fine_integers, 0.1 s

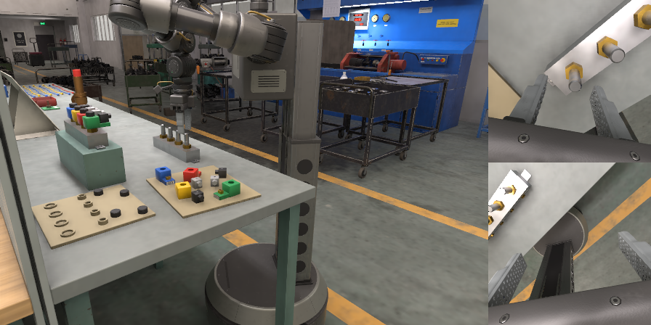R 334 -195 1163, 0 0 -100, 0 -100 0, 110. L 326 113 964, 0 0 -100, -35 -93 0, 52. Base. Camera 269 1306 1253, -12 -94 -33, -99 13 0
33391,-19454,116278,-31382,-4,-31,11000,32614,11273,96450,30895,-5663,73,5198,0,0,0

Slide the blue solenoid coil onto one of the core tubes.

33441,-19383,116281,-31390,-4,-30,11000,33927,13928,96907,31403,-1517,-52,5304,2,1,-3
